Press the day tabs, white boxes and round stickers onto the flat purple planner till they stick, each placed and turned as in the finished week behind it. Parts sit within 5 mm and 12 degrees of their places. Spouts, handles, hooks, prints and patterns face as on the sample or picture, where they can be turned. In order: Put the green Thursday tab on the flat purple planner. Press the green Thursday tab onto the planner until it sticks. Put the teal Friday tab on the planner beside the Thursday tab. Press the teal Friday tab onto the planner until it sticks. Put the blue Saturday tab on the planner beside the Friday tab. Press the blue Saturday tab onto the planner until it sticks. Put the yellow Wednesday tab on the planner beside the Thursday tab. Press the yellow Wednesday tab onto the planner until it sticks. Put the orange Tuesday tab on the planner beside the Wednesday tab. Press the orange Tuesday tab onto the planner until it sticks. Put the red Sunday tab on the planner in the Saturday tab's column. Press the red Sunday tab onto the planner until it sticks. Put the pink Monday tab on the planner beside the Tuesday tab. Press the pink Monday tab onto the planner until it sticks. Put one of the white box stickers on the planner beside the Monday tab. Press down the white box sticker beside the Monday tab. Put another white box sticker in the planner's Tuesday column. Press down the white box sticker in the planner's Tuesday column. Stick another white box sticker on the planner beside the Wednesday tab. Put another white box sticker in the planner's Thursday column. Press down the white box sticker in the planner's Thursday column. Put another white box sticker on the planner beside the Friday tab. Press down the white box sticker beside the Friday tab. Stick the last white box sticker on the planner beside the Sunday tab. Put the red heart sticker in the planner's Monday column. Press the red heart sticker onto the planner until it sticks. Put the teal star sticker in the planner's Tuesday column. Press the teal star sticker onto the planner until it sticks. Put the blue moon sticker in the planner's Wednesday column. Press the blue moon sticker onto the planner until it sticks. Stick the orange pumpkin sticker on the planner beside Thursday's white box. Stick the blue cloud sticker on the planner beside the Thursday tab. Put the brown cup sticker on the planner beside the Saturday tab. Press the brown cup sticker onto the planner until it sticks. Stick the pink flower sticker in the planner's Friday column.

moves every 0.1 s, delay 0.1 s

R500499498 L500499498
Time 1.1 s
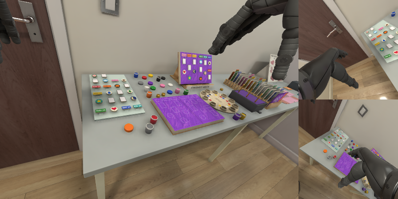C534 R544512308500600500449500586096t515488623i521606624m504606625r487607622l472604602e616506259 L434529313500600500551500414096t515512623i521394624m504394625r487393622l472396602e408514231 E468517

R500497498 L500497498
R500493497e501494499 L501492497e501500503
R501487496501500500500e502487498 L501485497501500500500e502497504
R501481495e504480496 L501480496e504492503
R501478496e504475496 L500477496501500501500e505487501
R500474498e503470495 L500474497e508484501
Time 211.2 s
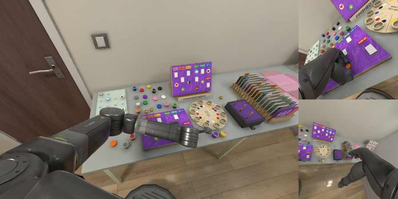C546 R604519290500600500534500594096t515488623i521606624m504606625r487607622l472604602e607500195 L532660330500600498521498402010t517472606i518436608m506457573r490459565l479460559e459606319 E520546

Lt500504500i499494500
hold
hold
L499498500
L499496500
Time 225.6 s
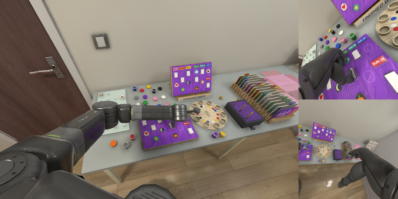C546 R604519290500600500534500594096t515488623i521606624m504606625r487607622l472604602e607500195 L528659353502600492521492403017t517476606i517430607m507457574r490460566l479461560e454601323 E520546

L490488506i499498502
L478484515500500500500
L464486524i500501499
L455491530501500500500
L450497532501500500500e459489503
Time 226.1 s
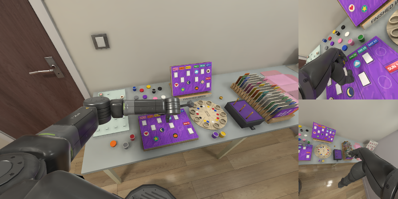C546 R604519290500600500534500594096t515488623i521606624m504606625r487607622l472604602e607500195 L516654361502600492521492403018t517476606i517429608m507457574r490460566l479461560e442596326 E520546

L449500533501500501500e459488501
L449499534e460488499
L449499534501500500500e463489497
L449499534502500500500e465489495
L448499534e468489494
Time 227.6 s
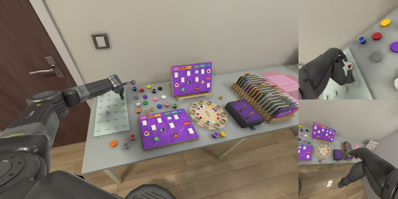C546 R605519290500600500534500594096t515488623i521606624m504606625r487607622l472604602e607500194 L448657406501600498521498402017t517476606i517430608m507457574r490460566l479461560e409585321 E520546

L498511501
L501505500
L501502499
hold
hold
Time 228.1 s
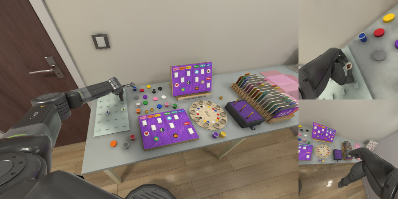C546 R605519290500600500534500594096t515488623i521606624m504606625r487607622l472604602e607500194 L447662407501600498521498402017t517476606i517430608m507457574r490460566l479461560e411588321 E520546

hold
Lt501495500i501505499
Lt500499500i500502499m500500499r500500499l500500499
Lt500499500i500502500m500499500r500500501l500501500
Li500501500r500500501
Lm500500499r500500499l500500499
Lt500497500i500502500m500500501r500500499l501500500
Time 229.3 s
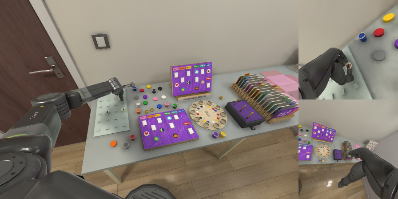C546 R605519290500600500534500594096t515488623i521606624m504606625r487607622l472604602e607500194 L447662407501600498521498402012t517473607i517435607m507457574r490460566l478461559e411588321 E520546

Lt500499499i500502500m500500497l501499498
Lr500499498
Ll500500499
L499498500m500500499
L499497500r500500499l500500499
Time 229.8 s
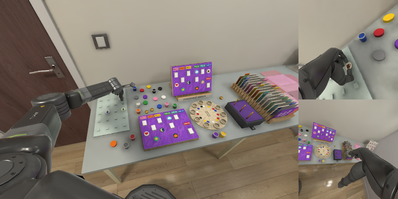C546 R605519290500600500534500594096t515488623i521606624m504606625r487607622l472604602e607500194 L447662407501600498521498402012t517473607i517435608m507456571r490459563l479460557e410588321 E520546

L500495500
L501494500t500499500i500501500
L500491500
L500488500
L501489499
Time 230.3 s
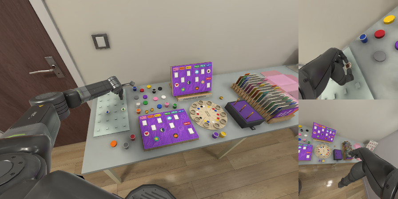C546 R605519290500600500534500594096t515488623i521606624m504606625r487607622l472604602e607500194 L447659407500600498521498402010t517471606i518436608m507456570r490459562l479460556e410587320 E520546

L501494499m500500501r500500501l500500501
hold
hold
L503494499m500500501r500500501
L508490497r500500501l501500501
L521489491m500500501e502495503
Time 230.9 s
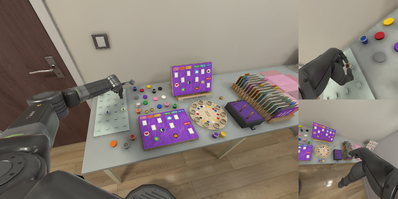C546 R605519290500600500534500594096t515488623i521606624m504606625r487607622l472604602e607500194 L448656406501600498521498402010t517471606i518436608m507457571r490459563l478460557e409585320 E520546

L533493484m500500501r500500501e507498505
L546496479e513503506
L552498477e519507507
L555499476i500499500e524508509
L556499475
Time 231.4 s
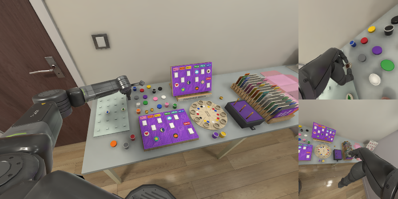C546 R605519290500600500534500594096t515488623i521606624m504606625r487607622l472604602e607500194 L467654398501600498521498402010t517471606i518436608m507457572r490459565l479460558e415587323 E520546

L555499475
L555500475
L556500476
L555500476m500500501e539507507
L555499475e542505506
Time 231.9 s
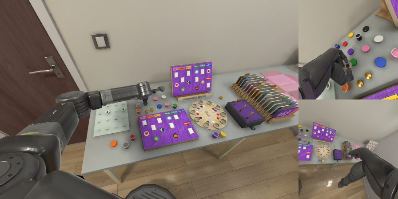C546 R605519289500600500534500594096t515488623i521606624m504606625r487607622l472604602e607500194 L495654386501600498521498402010t517471606i518435608m507457572r490459565l479460558e432592327 E520546

L554499476e543505503
L554499476e546506500
L554499475e547506498
L554499476e549504496
L554499476
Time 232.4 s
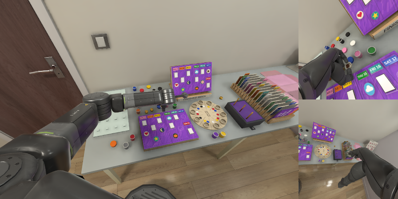C546 R605519290500600500534500594096t515488623i521606624m504606625r487607622l472604602e607500194 L522654374500600498521498402010t517471606i518435608m507457573r490459565l479460558e454594327 E520546

L552499477
L548501477
L540506481500500500500
L531509486
L517512492
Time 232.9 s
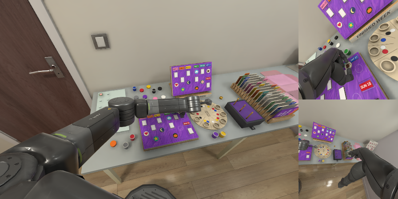C546 R604519290500600500534500594096t515488623i521606624m504606625r487607622l472604602e606500195 L546655363500600498521498402010t517471606i518435608m507457573r490459565l479460558e476596320 E520546

L506511497e510501495
L499508500e503498500
L499503500e502496501
Le501497501
hold
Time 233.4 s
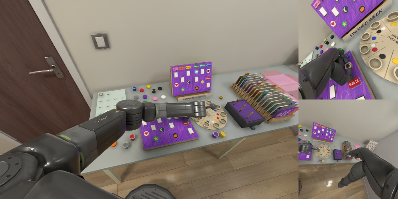C546 R604519290500600500534500594096t515488623i521606624m504606625r487607622l472604602e607500194 L549660362500600498521498402010t517471606i518435608m507457573r490459565l479460558e479595319 E520546

hold
hold
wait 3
L498500500
L497500500
hold
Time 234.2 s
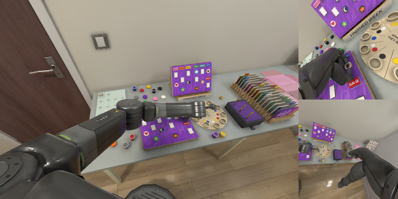C546 R604519290500600500534500594096t515488623i521606624m504606625r487607622l472604602e607500195 L549660362500600498521498402010t517471606i518435608m507457573r490459565l479460558e478595320 E520546

hold
hold
hold
L498499500t500502500i500498500r500500501l500501501
Lt500504500i499496500m500500501
Lt500505500i499495500
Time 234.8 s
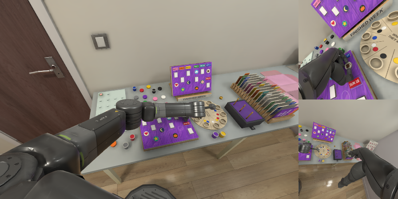C546 R604519290500600500534500594096t515488623i521606624m504606625r487607622l472604602e606500195 L549660362500600498521498402013t517473606i517434608m507457573r490459565l479461559e478595320 E520546

Lr500500501l500500501
hold
hold
L499497500
L499494499499500500500
L499491497498500499500
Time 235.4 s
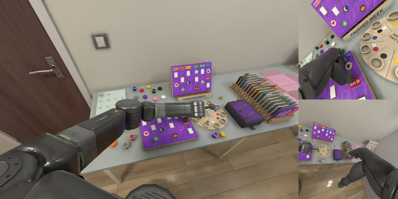C546 R604519290500600500534500594096t515488623i521606624m504606625r487607622l472604602e607500195 L549659362500600498521498402018t517476606i517430608m507457574r490459566l479461560e477595320 E520546

L501492490496500499500
L503495483494500499500
L503500484
L501503491
L500505497
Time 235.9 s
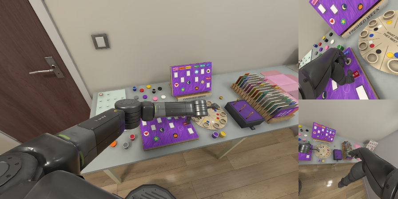C546 R604519290500600500534500594096t515488623i521606624m504606625r487607622l472604602e607500195 L550658356501600492521491403018t517476606i517430608m507457574r490459566l479461560e477596320 E520546

L499505499
L499505500
L499504500
L499504499
hold
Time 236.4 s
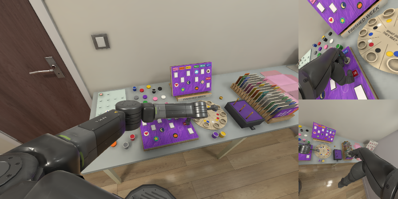C546 R604519290500600500534500594096t515488623i521606624m504606625r487607622l472604602e607500195 L550659357501600492521492403017t517476606i517431607m507457574r490459566l479461560e478596320 E520546

L499503499499500500500
Li500499502
hold
L499500499
L498494500i500498502
L490488503
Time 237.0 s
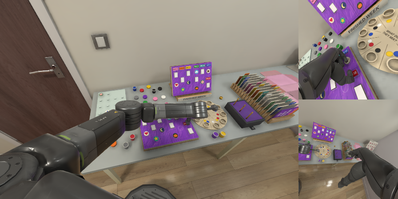C546 R604519290500600500534500594096t515488623i521606624m504606625r487607622l472604602e607500195 L550659356501600492521492403018t517476606i517430608m507457574r490459566l479461560e477596320 E520546

L476484510
L461486515i500501499e462495517
L450492519e453495517
L445496521501500500500
L444499522
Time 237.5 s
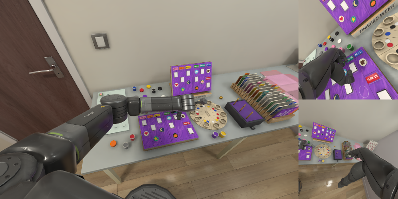C546 R604519290500600500534500594096t515488623i521606624m504606625r487607622l472604602e607500195 L534654362501600492521492403018t517476606i517430608m507457574r490459566l479461560e463594325 E520546

L444499522
L444499522e451494503
L444499522501500500500e452491501
L443499522e454491498
L444500521e456492496
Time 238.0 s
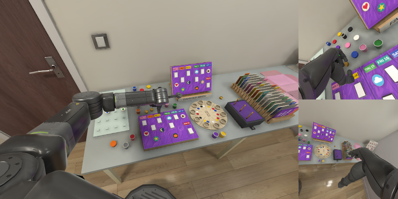C546 R605519290500600500534500594096t515488623i521606624m504606625r487607622l472604602e607500194 L504654375501600493521493402018t517476606i517430608m507457574r490459566l479461560e434592327 E520546

L444499522501500500500e458491494
L444500522e460491492
L444499522e463490490
L444500521501500501500e466490490
L444499522e468489489
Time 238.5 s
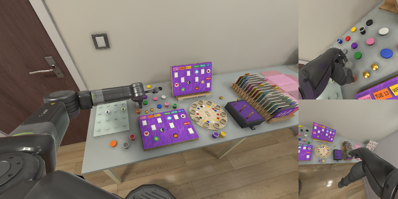C546 R605519290500600500534500594096t515488623i521606624m504606625r487607622l472604602e607500194 L479654384501600494521494402018t517476606i517430608m507457574r490459566l479461560e418588324 E520546

L444499522e471490489
L444498522501500500500e474490489
L444499522e477491489
L444499522e480491490
L445499522501500500500e483492491
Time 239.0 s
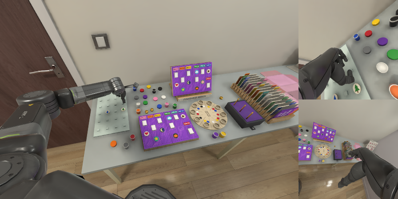C546 R605519290500600500534500594096t515488623i521606624m504606625r487607622l472604602e607500194 L448654397501600496521496402018t517476606i517430608m507457574r490459566l479461560e402582318 E520546

L445499522e486493493
L445499522502499500500e489493494
L445499522e493496496
L446500521e498499499
L448502520501500501500e502501501
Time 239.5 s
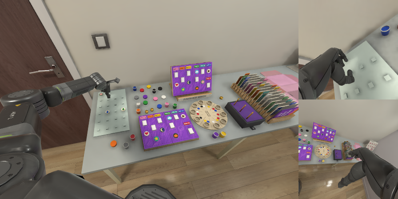C546 R605519289500600500534500594096t515488623i521606624m504606625r487607622l472604602e607500194 L421654407501600497521497402018t517476606i517430608m507457574r490459566l479461560e398579315 E520546

L456506517
L467513514
L480517508
L492516503
L498511500
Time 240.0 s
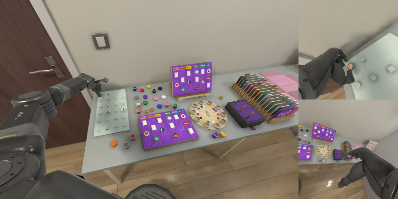C546 R605519289500600500534500594096t515488623i521606624m504606625r487607622l472604602e608500194 L406660413500600498521498402018t517476606i517430608m507457574r490459566l479461560e403583317 E520546

L501505500
L501502500
hold
hold
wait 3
L502498499
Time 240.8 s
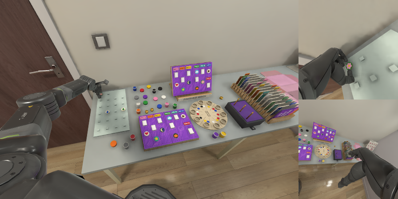C546 R605519289500600500534500594096t515488623i521606624m504606625r487607622l472604602e608500194 L406662413500600498521498402018t517476606i517430608m507457574r490459566l479461560e404584318 E520546

hold
hold
hold
Lt500495500i500505500
hold
hold
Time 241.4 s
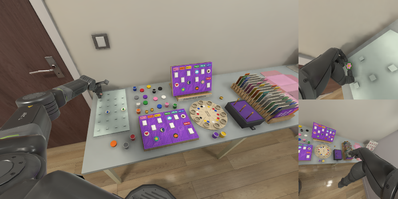C546 R605519289500600500534500594096t515488623i521606624m504606625r487607622l472604602e608500194 L406662413500600498521498402015t517475606i517432608m507457574r490459566l479461560e403584318 E520546

Lt500501500i500501500
Lt500501500i500501500m500500498r500500498l500500498
Lt500501500r500500497
Lt500499500m500500501r500501500l501500500
Li500502500m499500500r499500500l501500500
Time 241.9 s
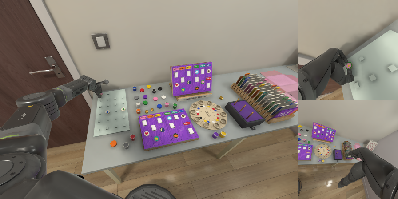C546 R605519289500600500534500594096t515488623i521606624m504606625r487607622l472604602e608500194 L406662413500600498521498402012t517473606i518435608m507457572r490459564l479461558e403584318 E520546

Lt500498500i500499500m500500502r500500502l500500501
Li500501500m500499500
L501498500m500500499r500500499l500500499
L501497500m500500497r500500498
L501495500l500499498
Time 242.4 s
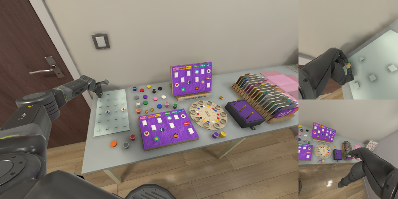C546 R605519289500600500534500594096t515488623i521606624m504606625r487607622l472604602e608500194 L406662413500600498521498402010t517471606i518436608m506456573r490460565l479461559e403584318 E520546

L500493499
L500490499
L500488499m500500501
L500489500i500499500l501500501
hold
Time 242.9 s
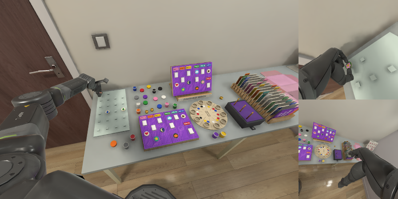C546 R605519289500600500534500594096t515488623i521606624m504606625r487607622l472604602e608500194 L406658413500600498521498402010t517471606i518436608m506457571r490460564l478460557e401582317 E520546

Lr500500501
Lm500500501
hold
L501498499
L503494498
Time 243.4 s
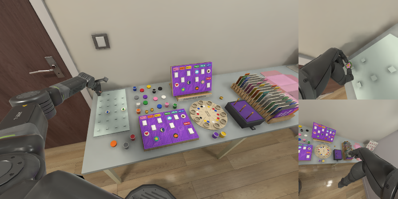C546 R605519289500600500534500594096t515488623i521606624m504606625r487607622l472604602e608500194 L406657413500600498521498402010t517471606i518435608m506457573r490460565l479460558e401582317 E520546

L507490496
L518490490
L530492484
L542496477
L548497474e493496496
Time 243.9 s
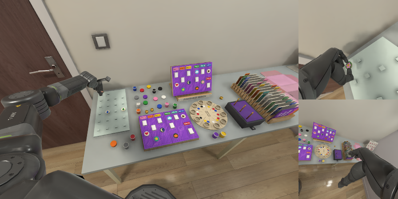C546 R605519289500600500534500594096t515488623i521606624m504606625r487607622l472604602e608500194 L415654409500600498521498402010t517471606i518435608m506457573r490460565l479460558e397580314 E520546

L552499473
L552499473
L552500472
L552499472
L551499473
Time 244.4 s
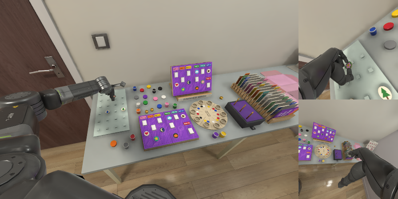C546 R605519289500600500534500594096t515488623i521606624m504606625r487607622l472604602e607500194 L440653395500600499522499402010t517471606i518435608m506457573r490460565l479460558e397581314 E520546

L551500473e514507508
L552500473e518507510
L552499473e521509511
L552499473e524512511
L552500472e527513511
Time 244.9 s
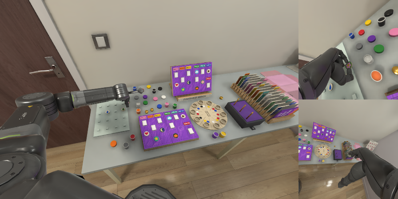C546 R605519290500600500534500594096t515488623i521606624m504606625r487607622l472604602e607500194 L466653382500600498522499402010t517471606i518435608m506457573r490460565l479460558e406586319 E520546

L551499473e530513511
L551500473e533513510
L551500473e536513509
L551500472e538513508
L551499472e541513507
